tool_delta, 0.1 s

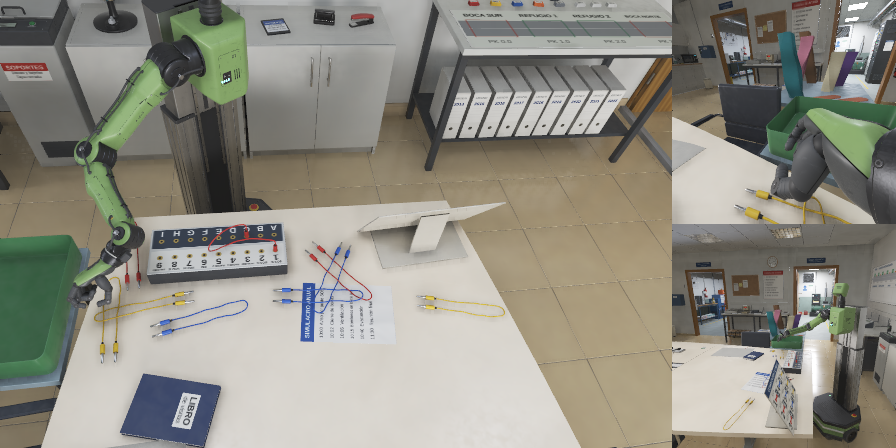R -570 1212 648, 4 80 -60, -96 -14 -25, 13, tips 17 27 106, 18 67 108, 6 43 74, -10 40 66. Base. Camera 1358, 6 77 63, 100 -8 0

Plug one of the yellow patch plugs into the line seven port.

R487497519499500500500t499500500i500500500m500500499r500500500 B500500500
